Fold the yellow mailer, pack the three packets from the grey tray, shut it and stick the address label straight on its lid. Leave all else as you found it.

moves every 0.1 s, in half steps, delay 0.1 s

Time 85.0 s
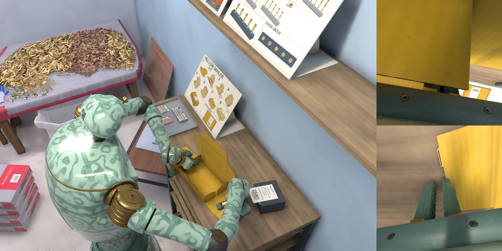C546 R544837434504600495442507581008e515764372 L500832511555574538443500582002e437766549

R506512489496502500497
hold
R504502498497500499500
R504490498
R504480498
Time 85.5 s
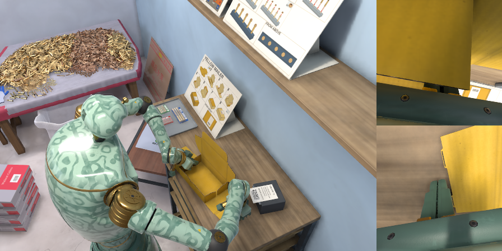C546 R545837432504600493443508582000e515764371 L500832511555574539443500582002e437766549

R503482501
R501496502
R501510502
R501518502
R501518502
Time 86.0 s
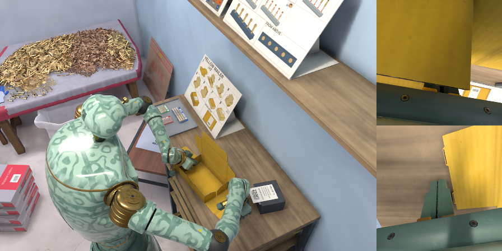C546 R545836432505600493443509582000e515763371 L500832511555574539442500582002e437766549

R501514502
hold
hold
R496504506
R492502512
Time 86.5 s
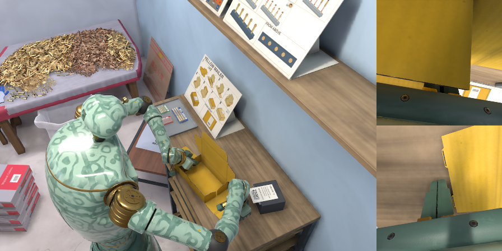C546 R545837432505600493443509582000e515765372 L500832511555574538443500582002e437766549

R490502517
R492502517
hold
R495502509
R495500509
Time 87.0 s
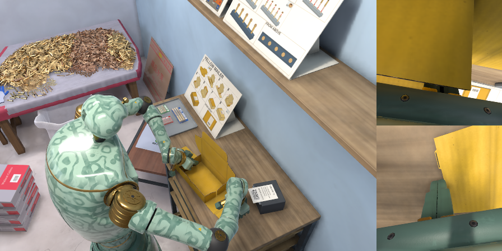C546 R543837434505600492443510582000e515765373 L500832510555574539442500582002e437766549

R495498509
R497492508
R496488511
R495486513
R495484513
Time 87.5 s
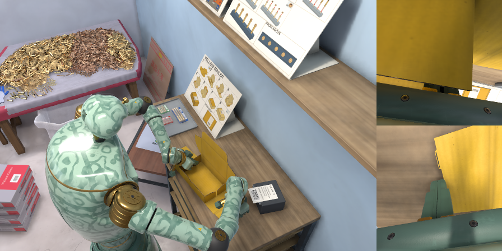C546 R543835434505599491443510582000e516764373 L500832511555574539442500582002e437766549

R494482516509500505500
R492480517515500509500
R490480517522500514500
R490482517526500519500
R487486521529500520500
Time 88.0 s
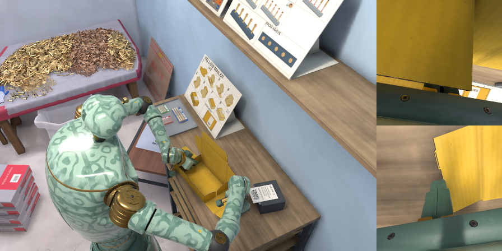C546 R542830436497600504443495582000e515762369 L500832511555574539442500582002e437766549

R485488526530500519500
R482488534534502513500
R480490539536504508515
R484488538537506499500
R496480526534508492538
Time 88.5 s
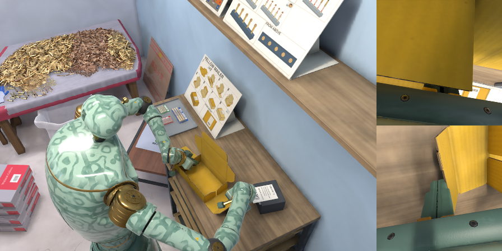C546 R539826442489594532446468578015e512764361 L500832511555574539442500582002e437766549

R501476517531510486500
R502478519528512483522
R501484522526514480500
R499488522524514481500
R498494514517508488500
